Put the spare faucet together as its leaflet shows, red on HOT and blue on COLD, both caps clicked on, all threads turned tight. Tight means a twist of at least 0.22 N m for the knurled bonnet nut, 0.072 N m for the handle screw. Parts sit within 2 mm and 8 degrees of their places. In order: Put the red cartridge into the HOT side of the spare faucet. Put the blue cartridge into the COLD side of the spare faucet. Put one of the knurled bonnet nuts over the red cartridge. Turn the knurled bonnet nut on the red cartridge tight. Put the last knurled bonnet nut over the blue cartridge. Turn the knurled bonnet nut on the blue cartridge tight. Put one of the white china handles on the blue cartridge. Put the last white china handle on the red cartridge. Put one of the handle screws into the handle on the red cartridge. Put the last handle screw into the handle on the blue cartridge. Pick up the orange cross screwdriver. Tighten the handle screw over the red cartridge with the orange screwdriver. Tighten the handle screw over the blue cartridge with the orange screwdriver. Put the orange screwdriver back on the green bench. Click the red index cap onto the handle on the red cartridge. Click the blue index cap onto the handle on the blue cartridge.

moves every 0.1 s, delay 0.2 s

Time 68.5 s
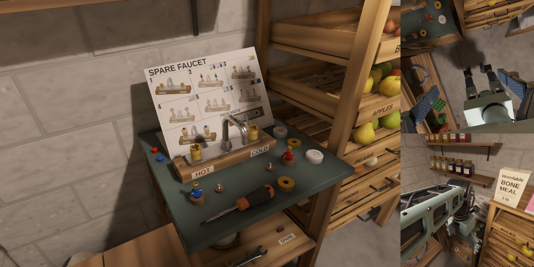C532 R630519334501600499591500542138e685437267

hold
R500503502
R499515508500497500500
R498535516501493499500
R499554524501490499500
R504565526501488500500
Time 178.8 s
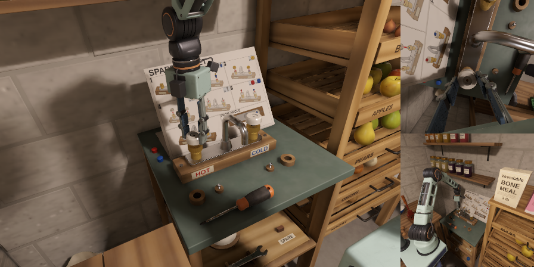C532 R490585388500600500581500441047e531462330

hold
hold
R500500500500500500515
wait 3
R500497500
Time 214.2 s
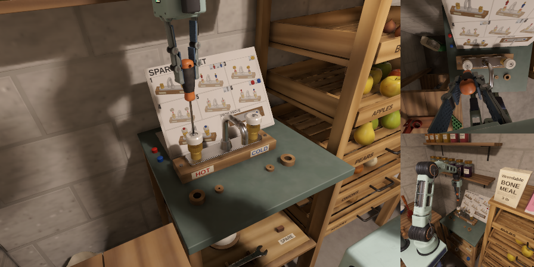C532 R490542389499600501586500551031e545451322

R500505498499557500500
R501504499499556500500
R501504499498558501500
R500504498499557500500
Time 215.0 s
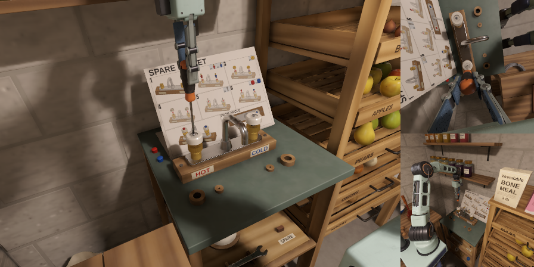C532 R491542388500600500535500406031e538452316

R499496499500509500500
R500495500500485500500
R500496501500467500500
R500498502500454500500
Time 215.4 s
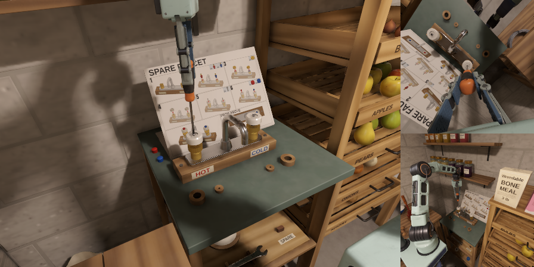C532 R491542387500600500487500401031e536453314

R499499502500445500500
R499500502500442501500
R499500501500441501500
R499500501500442500500e505499505
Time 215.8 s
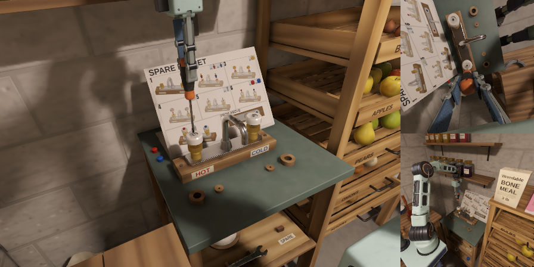C532 R491541388501600500549499413031e539452317

R499499500501442500500
R498500500500441500500
R499499500500441500500
R499500500500442500500
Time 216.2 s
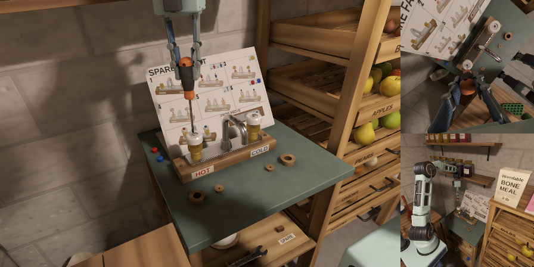C532 R490541388500600500599500483031e542451320

R499500499501441500500
R499500499501441500500
R499499499500442500500
R499500498500441500500
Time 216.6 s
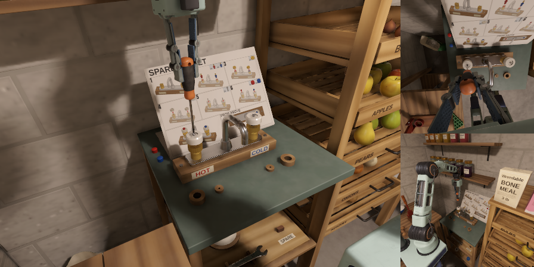C532 R490541388500600500574500567031e545451323

R500500498500441500500
R500500498500441500500
R501500499500442500500
R501500499500441500500
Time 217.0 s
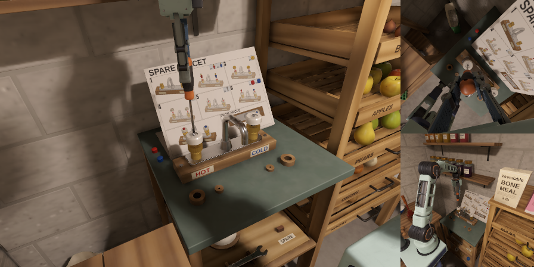C532 R489541387500600499494501600031e548450325

R501500499500441501500e506499503
R501500499501442501500
R501500499501446500500
R501499500500465500500
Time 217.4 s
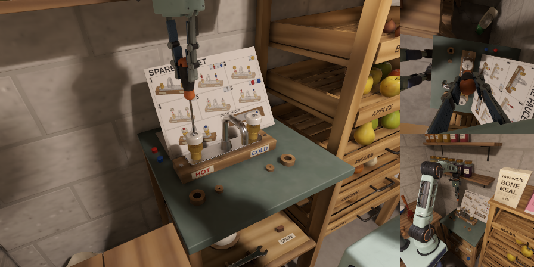C532 R490541387500600499419501558031e551450328

R500499500500487500500
hold
hold
R501501501
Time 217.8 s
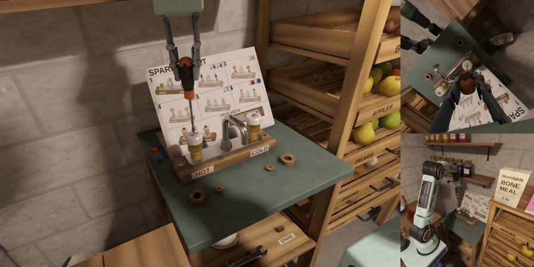C532 R490541387500600499400500509031e553450329

R501503502
R500505501
R500507500500504500500
R499505500500524499500
